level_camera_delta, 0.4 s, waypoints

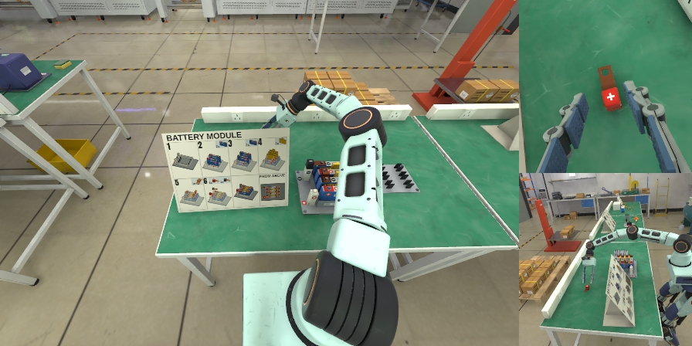R 14 618 721, -64 77 2, 3 -1 100, 50. Base. Camera 1490, 0 78 62, 100 0 0

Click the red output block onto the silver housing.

R489536505500500500500 B500500500
